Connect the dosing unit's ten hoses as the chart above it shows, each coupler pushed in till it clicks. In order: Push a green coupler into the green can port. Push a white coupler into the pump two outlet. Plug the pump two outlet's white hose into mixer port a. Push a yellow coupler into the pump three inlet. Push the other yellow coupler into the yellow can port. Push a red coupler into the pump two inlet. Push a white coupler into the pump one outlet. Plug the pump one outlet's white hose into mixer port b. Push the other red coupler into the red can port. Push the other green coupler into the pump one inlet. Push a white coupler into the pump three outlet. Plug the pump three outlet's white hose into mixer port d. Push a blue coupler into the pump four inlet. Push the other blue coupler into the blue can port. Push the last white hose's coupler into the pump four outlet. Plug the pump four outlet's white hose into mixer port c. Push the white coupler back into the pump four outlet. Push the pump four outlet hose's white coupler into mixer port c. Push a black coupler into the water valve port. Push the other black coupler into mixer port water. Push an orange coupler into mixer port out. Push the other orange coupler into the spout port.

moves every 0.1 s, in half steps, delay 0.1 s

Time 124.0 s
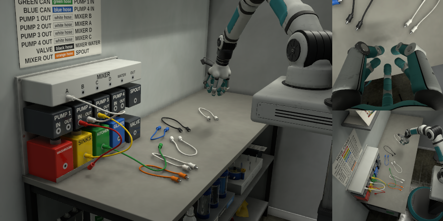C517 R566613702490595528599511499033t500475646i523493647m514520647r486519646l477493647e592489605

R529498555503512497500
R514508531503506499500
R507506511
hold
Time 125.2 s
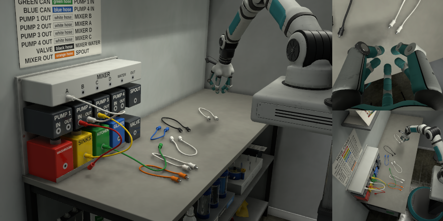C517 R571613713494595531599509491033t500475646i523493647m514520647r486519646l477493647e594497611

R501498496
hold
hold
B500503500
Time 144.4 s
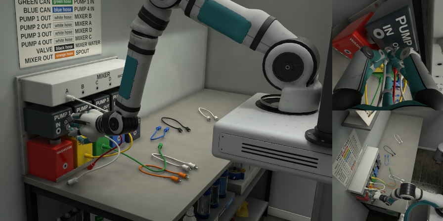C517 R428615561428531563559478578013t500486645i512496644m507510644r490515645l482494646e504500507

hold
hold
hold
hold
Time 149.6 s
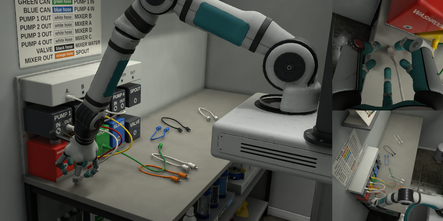C517 R432646542473589538589508546056t500464647i534489647m521529646r479529646l466489646e500503500

hold
R501504504501504496500
R498512506502506494500
R495518507501506492500
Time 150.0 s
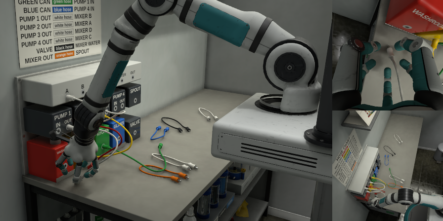C517 R432647543475589538589506544056t500464647i534489647m521529646r479529646l466489646e499504500

R495520507499508491500
R502522511496508492500
R508526518498506495500t500502500i498501500m499499500r501499500l501500500
R515526523499504497500t500505500i495502500m497496500r503496500l504501500
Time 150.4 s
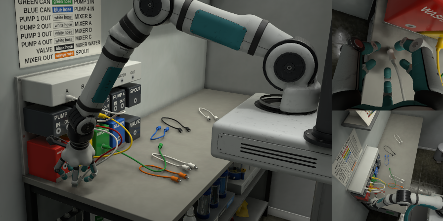C517 R431652545482591538592501539056t500464647i534489647m521529646r479529646l466489646e497510501

R518522520t500505500
R513512511t500504500i496501500m497496500r503496500l504501500
Rt500502499i497501499m498498499r502498499
Rt500506498i492503497m495494497r505494497l507502497
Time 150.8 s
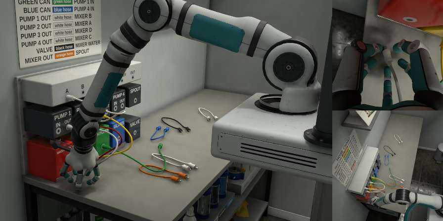C517 R434656548484591538592501538046t500470647i529491647m518525646r482525646l470490646e497514504

Rt500502500i498501500m499498500r501498500l502501500
Rt500503501i497501501m499498501r501498501l503501501
Rt500502502i498500502m500499502r500499502
Rt500504501i496501501m498497501r502497501l503501501
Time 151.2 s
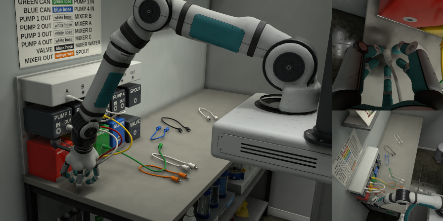C517 R434656548483591538592501539039t500473647i525492647m516522646r484522646l473491646e497514504

Rt500505500i495502500m497496500r503496500l505501500
Rt500506500i494502500m497495500r503496500l505502500
Rt500506500i494502500m497495500r503496500l505502500
Rt500506500i494502500m497496500r503496500l505502500
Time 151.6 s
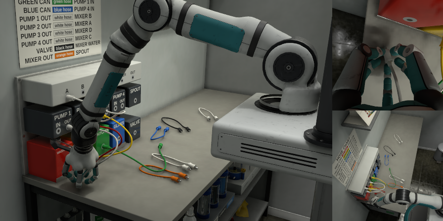C517 R434656548483591538592501538028t500480647i520494647m513518647r486518647l478493647e497514504

Rt500506500i494502500m496495500r503496500l505502500
Rt500506499i494502499m496495499r503495499l506502499
Rt500501499i493502499m496495499r502497499l506502499
R504498501i498500499m500499499r501500499l505501500
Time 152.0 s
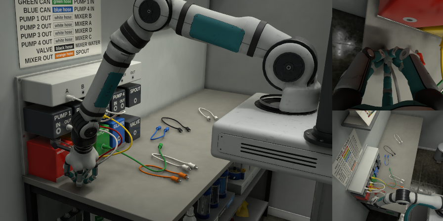C517 R434656548483591538592501538018t500485648i514495648m510514647r488515647l484495647e497514504

Rt500501499m500500499r501500499l504501500
Rt500505498i493503496m496494497r505495497l504501498
Rt500509496i486505493m492489494r508490494l509503494
Ri485505492m491488493r508489494l509503493
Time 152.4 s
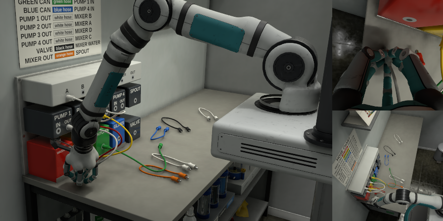C517 R434656548483591538592501539017t500486647i514496648m510514647r489515647l487496647e497514504

Rm492490493l509503494
Rr508491494
Rt500508496m493489493r509492494l510504494
hold
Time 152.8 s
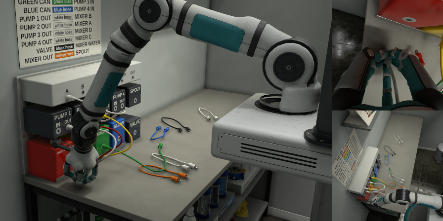C517 R434656548483591538592501539015t500486646i513496647m509513647r488513646l487495646e497514504

Rt500509495i485505491m492488493r510491493l512505493
R503498499t500512493i480506487m489484489r513486489l517506489
R501486481502498501500t500520487i470509477m483475479r519477480l527510480
R498472459506494502500t500522485i467510473m481473475r521475477l529510476
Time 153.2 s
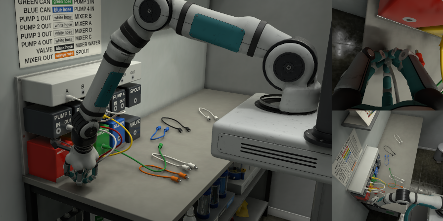C517 R434656547483591539592501539014t500487646i512496647m509512647r489513646l487496646e497514504

R495456437509490503500t500518489i472508480m484478482r517481484l524509483
R495442421511490506500i472508479
R499424416513490511500l523509483
R508412426513490516500m483478481
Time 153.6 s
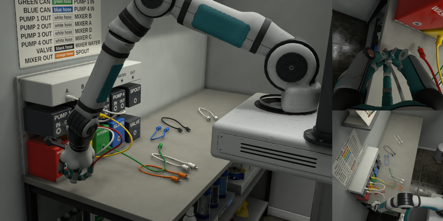C517 R432645533477587544589501545013t500488646i512496647m509512646r490512646l488496645e497505494

R523398455510494519500t500519488i471509477m482477480r518480482l525509481
R535390485507500522500t500521486i468510474m481474476r520477479l528510477
R544388508506506525500t500523484i465511470m479472473r521475476l531511474
R547390522504508529500t500524483i464511468m478471471r522474474l532511472
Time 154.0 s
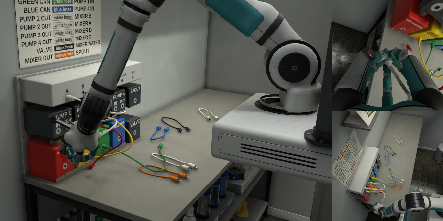C517 R436622524462579549587511548012t500488646i512496647m509512646r490512646l488496645e507486485

R549390529502508530500
R550392531499508532500
R552402545496512535500
R553414564493516536500
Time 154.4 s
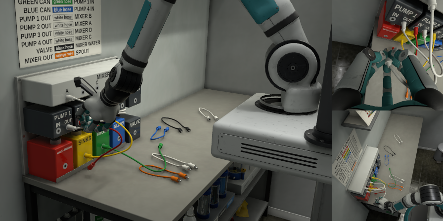C517 R446598530448567552584532543012t500488646i512497647m509512646r490512646l488496645e525468485

R552436585492520533500
R548458601490522533500
R539478608488522532500
R526490610487520529500
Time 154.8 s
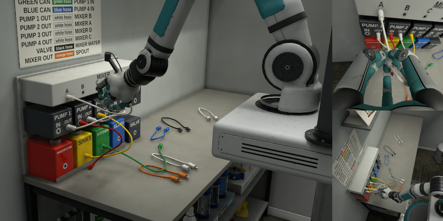C517 R457585550440557556578556528012t500488646i512497647m509512646r490512646l488496645e539461491

R497502597485512529500
R469510580486504527500
R448516562487498525500
R438518548487496523500
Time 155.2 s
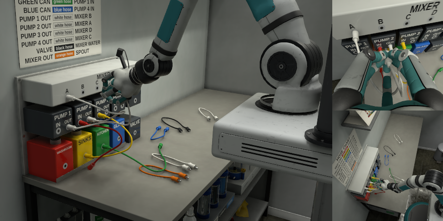C517 R454586570432549555566573515012t500488646i512497647m508512646r489512646l488496645e537466503

R445514533491494518500i464510468m478471470r523475474l531512472
R460508522493494512500
R479504510
hold
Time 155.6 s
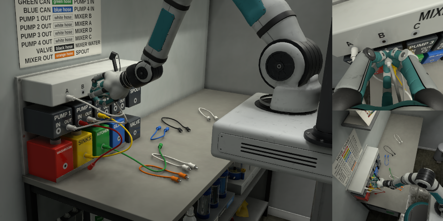C517 R442589577425545549556582512012t500488646i512497647m508512646r490512646l488496645e531474511

hold
hold
R502498501
hold
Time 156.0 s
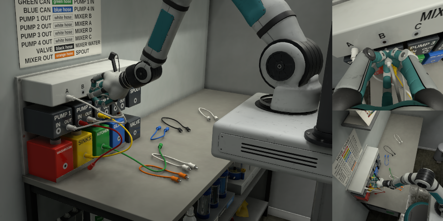C517 R442589577425545549556582512012t500488646i512497647m508512646r490512646l488496645e530474512

R502498501501500503500
R499498502i463509467r524476474
R499498502501502503500
R499496502503502503500
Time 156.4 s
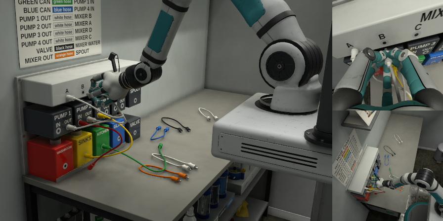C517 R442589577424543549555582512012t500488646i512497647m508512646r490512646l488496645e530475512

R497498501503502503500
Rt500521486i466509471m480473474r522478478l529512476
R497498501501500503500t500517489i470507477m482476479r520482483l524510481
R499496502502500505500t500516489i471507478m483478480r519483484l523510482
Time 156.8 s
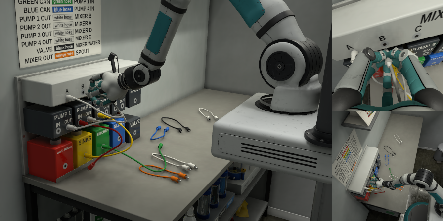C517 R441589578424541551554583513012t500488646i512497647m509512646r490512646l488496645e529476512

R499498502503502503500t500517489i470507477m482476479r520482483l524510481
R499498502503502503500
R497498501t500520487i467508473m480474476r521479480l527511478
R499498502503502503500t500519488i468508474m481475477r521481481l526511479
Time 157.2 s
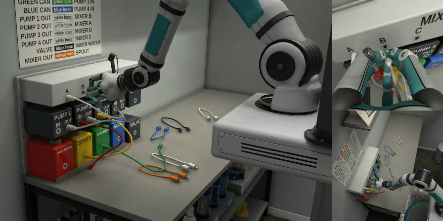C517 R440589578424538552551585514013t500488646i512496647m509512646r490512646l488496645e528477513

R497498503t500520487i467508473m480474476r521480480l527511478
R494498504t500517489i470507476m482477479r520482483l524510481
R493498506t500516490i471507479m483478481r519484485l523510483
R493498506i471507478
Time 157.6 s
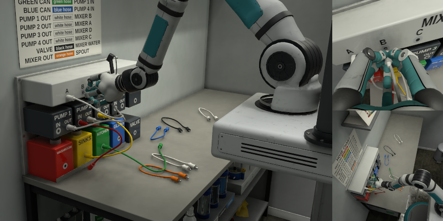C517 R438589579424536554551585515013t500488646i512496647m509512646r490512646l488496645e526478513

R494498504
R494496504t501519488i468508474m481475477r521481481l526510479
R492498505t501521486i465509471m479473473r522478478l529511476
R491498507t501523484i463510467m477471470r524475475l532512472
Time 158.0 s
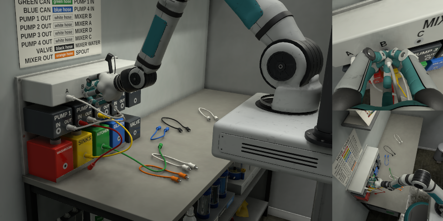C517 R437589579424537554551585514012t500488646i512497647m509512646r490512646l488496645e526478513

R491496507
R488496509
R486496508t501522484
R484496509
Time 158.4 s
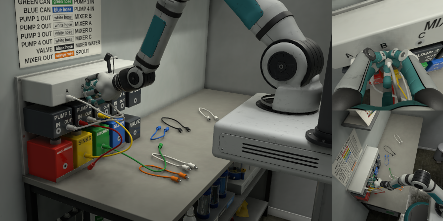C517 R436589580424537553551585514012t500489645i511497647m508512646r490513646l488497645e525479514

R481496510
R483496511
R486494508t500523483i465510469m479470471r521472473l532509474
hold
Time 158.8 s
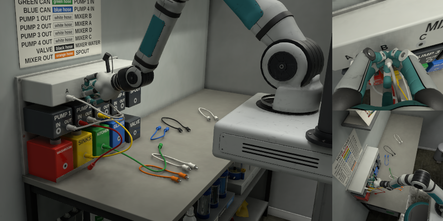C517 R435589580424537554551585514012t500489645i511497646m508513646r490513646l488497645e525479514

hold
R497496503t500512493i480506487m488483488r512484489l518505489
R506496500t500501500i499500500m500499500r501500500l501500500
R509498499t500499500i501500500m500501500r500501500l500501500
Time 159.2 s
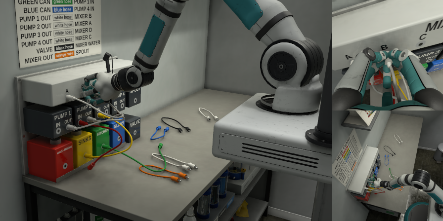C517 R435589580424537553551585514013t500488646i512497647m509513647r489513646l487496645e525479514

R507498498500502500500l500500499
Rt500500499i500500499m500500499r501500499l500500499
Rt500500499i500500499m500500499r500500499l500500499
Rt500495499i504498499m502503499r498503499l496499499
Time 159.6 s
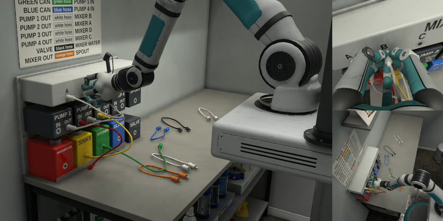C517 R436589580424537554551585514018t500486646i514497647m510515647r488514647l485496646e525479513

Rt500489500i511496499m505506499r496508499l491497500
Rt500486501i513495500m507508500r494511500l487496501
Rt500488501i512495500m507509500r494510500l487496501
Rm504506501r496506501l493497501
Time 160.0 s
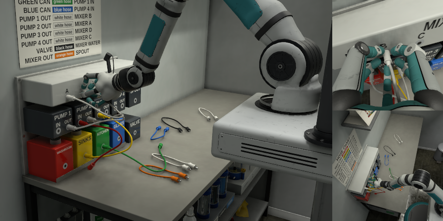C517 R436589580424537554551585514037t500474646i524493646m515521646r483523646l476493646e526479513

R503498499r499502501
Ri502499501r501499501
R503496499
hold
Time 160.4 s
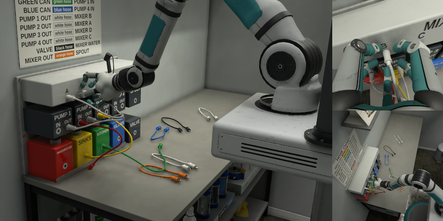C517 R436589580424537554551585514046t500470646i529490647m518525647r481526647l471490646e526479513

hold
R513482488t500496501i503499500m503503500r498503500l496499501
R525462473t500494501i504499500m503504500r497504500l495498501
R537440456498500499500t500495500l496499500
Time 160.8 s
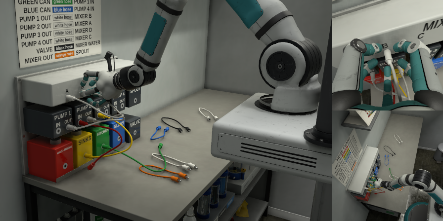C517 R438586578424537554551585514049t500468647i531490647m519526647r481526647l469490647e527477512

R548428445
R552420438501500498500m501501500
R548426432507498494500l499500500
R525466426520490482500
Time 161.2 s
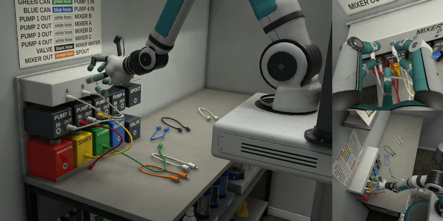C517 R448570565425538554552584514056t500464646i534489647m521529647r479529647l467489647e539464500

R500514425534484466500
R480544431539480457500
R474556437540478455500
R474558442538476454500
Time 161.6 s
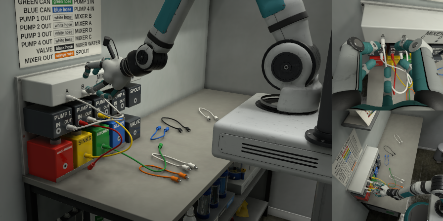C517 R447574550429544555568561540056t500464646i534489647m521529647r479529647l466489647e541460492

R476558442539476452500
R480560450539476452500
R480562461537478452500
R482564472535478451500
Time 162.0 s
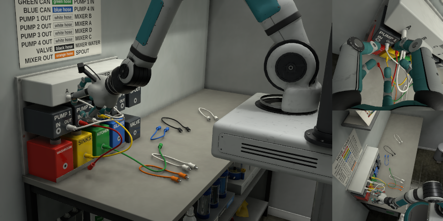C517 R441589538436552557574519565056t500464646i534489647m521529647r479529647l466489647e530466488

R485564482533480450500
R489566494531482450500
R492568505527482450500
R496570516525484449500
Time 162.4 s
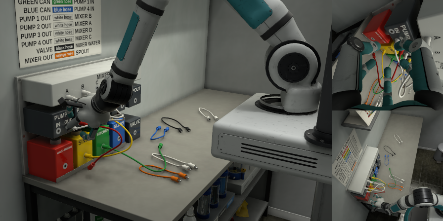C517 R437604535449560562562475574056t500464646i534489647m521529647r479529647l466489647e517475486

R499572527523486449500
R500574534519488449500
R500576540514488450500
R501576545510488450500
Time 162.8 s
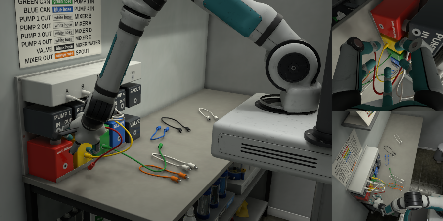C517 R437621541468566568538443573056t500464646i534489647m521529647r479529647l466489647e506488488

R501574545505488453500
R503568539501488458500
R504560536499488463500
R502546529497490473500
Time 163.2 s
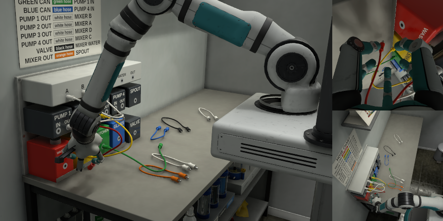C517 R437638551486572568510433574056t500464646i534489647m521529647r479529647l466489647e498503494

R501530520498492482500
R503514510499496491500
hold
hold
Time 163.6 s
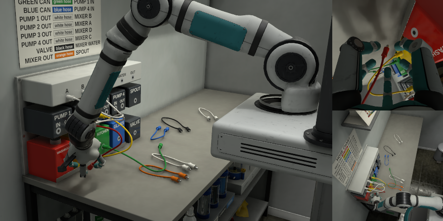C517 R438644554492574566498433575056t500464646i534489647m521529647r479529647l466489647e496511497

R500502506497498497500
R496510516494498493500
R498516523490498492500
R501516526490498492500
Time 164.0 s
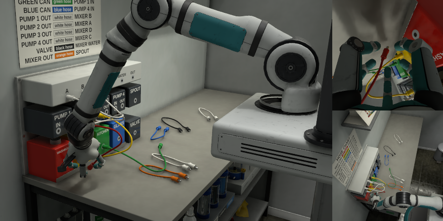C517 R437645556493577564495436577056t500464646i534489647m521529647r479529647l466489647e495512498

R507516526491498495500
R514516526494498498500t500501500i497501500m499498500r501498500l502500500
R521514525t500505500i495502500m497495500r503495500l505501500
R520512520498500499500
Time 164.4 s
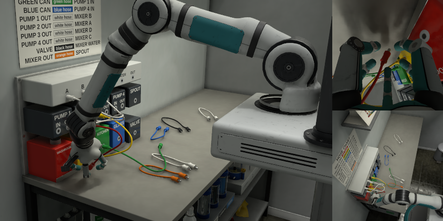C517 R439650562495580559492440580054t500464646i532490647m521528647r480528647l467489647e496515503

R512506513t500505500l504501500
R505500504t500503499i494502498m497496498r503496498l505502498
Rt500501500i499500500m499499500r501500500l501501500
Rt500502500i496501499m498497499r502497499l503501499
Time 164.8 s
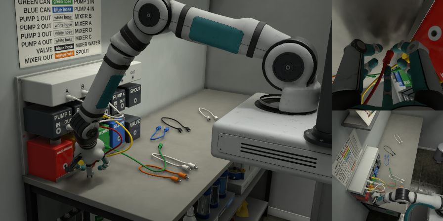C517 R440651564496581559492441580042t500470646i527492646m517523646r483523646l473491646e497516505

Rt500505498i493502497m495494497r505494497l507502497
Rt500501500i498501500m499499500r501499500l501500500
Rt500503501i498501501m499498501r501498501l502500501
Ri499500502m499499502r500499502l500500502
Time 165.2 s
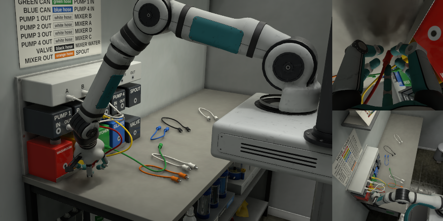C517 R440651564496581559492441580035t500473646i523493645m515520645r485520645l476492645e497516505

Rt500504501i497501501m498498501r502498501l502501501
Rt500505500i495501500m497496500r503497500l504501500
Rt500505500i495502500m497496500r503496500l504502500
Rt500506500i495502500m497496500r503496500l504502500
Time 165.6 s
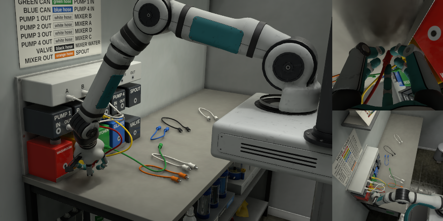C517 R440651564496581559492441580028t500478647i520494647m513518647r487518647l478493646e497516505

Rt500505500i495502500m497496500r503496500l504502500
Rt500505500i494502500m497496500r503496500l504501500
Rt500505500i494502500m497495500r503495500l505501500
Rt500505500i499500499m497495500r500499500l501500500
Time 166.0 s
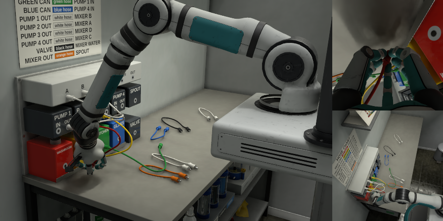C517 R440651564496581559492441580017t500484647i515496648m510513647r490514647l482494647e497516505

Rt500501500m496495500
Rt500504497i493502496m497496497r504494496l506502497
Rt500508495i487504494m494491493r508489493l512504494
Rt500512493i483505491m491488489r511485490l517506491
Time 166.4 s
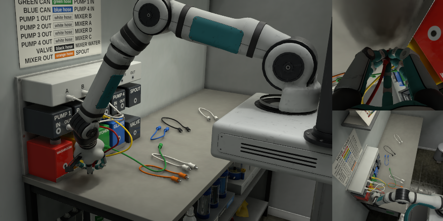C517 R440651564496581559492441580014t500485647i513496646m508511648r490513647l483494647e497516505

Rm491487490
hold
hold
R503482499513498500500t500518489i476508483m486481484r515479484l523508485
